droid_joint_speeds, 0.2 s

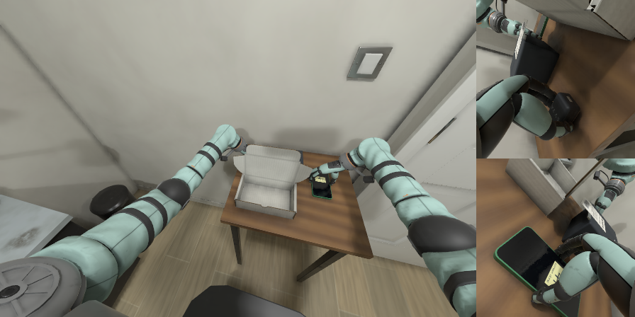R joints 67 26 -28 35 112 -98 -55, 616 -169 812, 0 0 -100, -2 100 0, 65, tips 13 2 105, 18 79 106, 4 80 105. L joints 58 19 -12 51 83 -83 -60, 659 130 816, 34 2 -94, -5 100 0, 30, tips 13 -17 104, 17 -59 105, 3 -59 105. Torso joints 226. Base. Camera 153 25 1352, 67 23 -71, 28 -96 -4

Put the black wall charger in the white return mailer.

[-0.01, 0.01, 0.00, 0.04, 0.00, -0.01, 0.03, 0.38, 0.000, 0.000, 0.000, 0.000, 0.000, 0.000, 0.000, 0.000, 0.000, 0.00, 0.00, 0.00, 0.00, 0.00, -0.01, 0.01, 0.82, 0.000, 0.000, 0.000, 0.000, 0.000, 0.000, 0.000, 0.000, 0.000, 0.000, 0.000, 0.000, 0.00]
